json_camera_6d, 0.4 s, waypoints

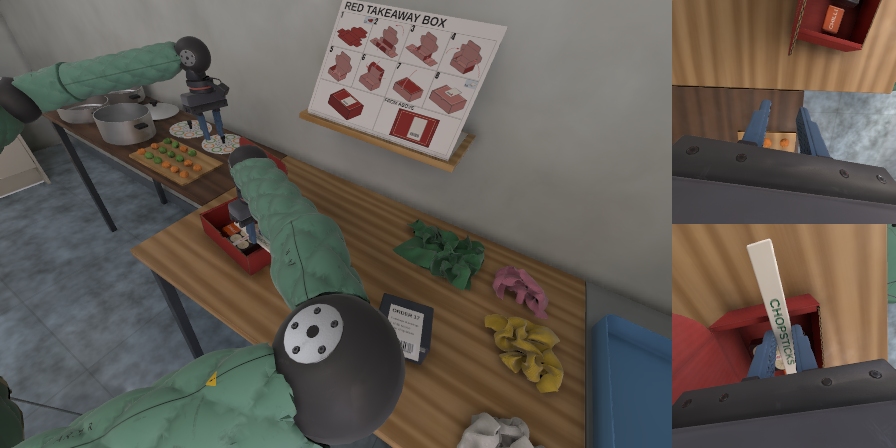R -204 30 799, -8 75 66, -66 45 -60, 21. L -369 -272 926, 2 81 59, -68 45 -58, 33. Base. Camera 1475, 8 -74 -66
{"right": {"position": [-0.204, 0.030, 0.799], "rotation": [0.744, 0.484, -0.461, -0.664, 0.451, -0.597], "gripper": 0.021}, "left": {"position": [-0.369, -0.272, 0.926], "rotation": [0.734, 0.385, -0.559, -0.678, 0.446, -0.584], "gripper": 0.033}, "base": [0.000, 0.000, 0.000]}

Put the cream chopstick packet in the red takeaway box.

{"right": {"position": [-0.270, -0.023, 0.851], "rotation": [0.730, 0.492, -0.475, -0.679, 0.441, -0.586], "gripper": 0.018}, "left": {"position": [-0.370, -0.272, 0.927], "rotation": [0.735, 0.384, -0.559, -0.678, 0.446, -0.584], "gripper": 0.033}, "base": [0.000, 0.000, -0.001]}
